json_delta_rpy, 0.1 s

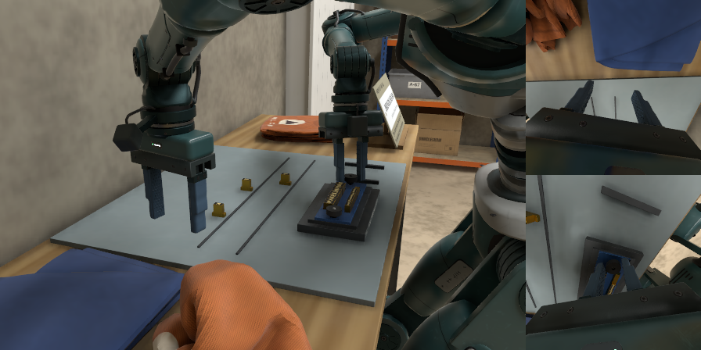R 234 -35 57, -9 16 -98, -85 -52 -1, 31. L 414 301 90, 0 0 -100, 97 -25 0, 68. Base. Camera 98 796 355, 33 -88 -34, -94 -35 -1

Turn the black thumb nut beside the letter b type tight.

{"right": {"position": {"x": -0.2, "y": 0.2, "z": 0.4}, "rotation": {"roll": -2.3, "pitch": -1.1, "yaw": 0.0}}}
